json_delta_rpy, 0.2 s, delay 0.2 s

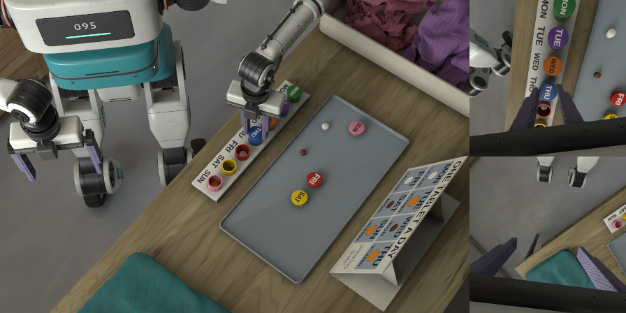R 465 -57 283, 0 0 -100, 0 100 0, 128. L 288 361 60, 0 0 -100, 43 90 0, 37. Base. Camera 1179 257 1562, -48 3 -88, 11 99 -3

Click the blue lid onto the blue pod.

{"left": {"position": {"x": -0.1, "y": -0.1, "z": -8.0}, "grip": 0.00}}
